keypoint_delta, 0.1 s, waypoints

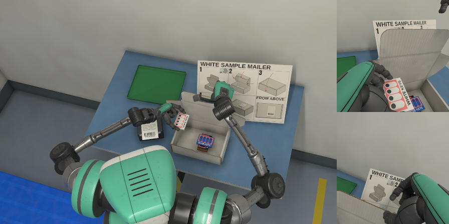R 53 1361 888, -24 91 33, 32 -25 91, 13, tips 15 27 124, 16 66 125, 6 44 74, -10 40 66, -21 39 60. L -95 1512 864, 65 72 -23, -34 0 -94, 48, tips 16 -4 124, 15 -89 125, 6 -45 63, -10 -43 56, -22 -42 51. Base. Camera 1716, -8 85 51, 100 10 0

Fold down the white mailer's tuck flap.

R491511508494499498497497506t500496501i499503500m500500500r500500500l500500501 L520523488507501519496499491t501490500i501510500m500500500r500500500l501501500 B500500500
